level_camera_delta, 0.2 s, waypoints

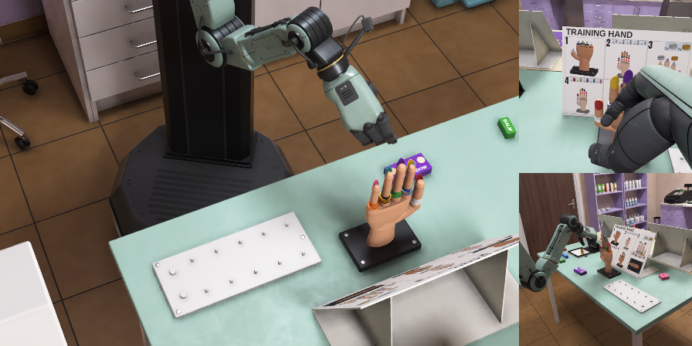R 277 1326 1132, 54 84 11, 21 0 -98, 16, tips 20 32 148, 20 81 150, 8 53 90, -13 48 80. Base. Camera 1562, 1 79 61, 100 -1 0

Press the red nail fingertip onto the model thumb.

R478504506504500484499t500499500i500500500m500499500r500500499
